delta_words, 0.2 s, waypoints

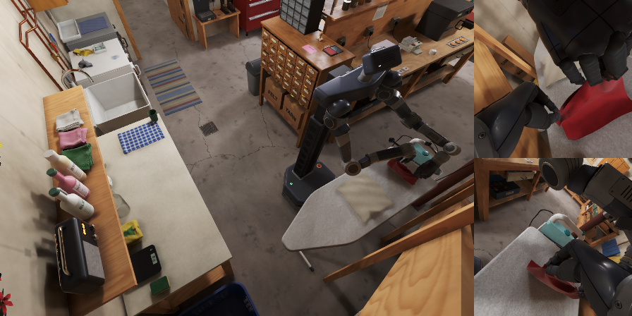R 993 1297 839, 0 100 0, 84 0 54, 0, tips 19 46 125, 23 56 127, 8 51 127, -12 47 122, -28 49 110. L 1068 1322 731, 0 100 0, 85 0 53, 0, tips 15 -38 125, 17 -51 125, 7 -45 63, -10 -43 56, -22 -42 51. Base. Camera 1467, -3 83 56, 100 4 0

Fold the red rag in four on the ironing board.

R left 16 down 12 near 10 tipaway 0t501536481i496474488m497487492r500500500 L left 13 down 12 near 9 tipaway 0t502474489i505525488m500501501r500500500l500500500 B500500500
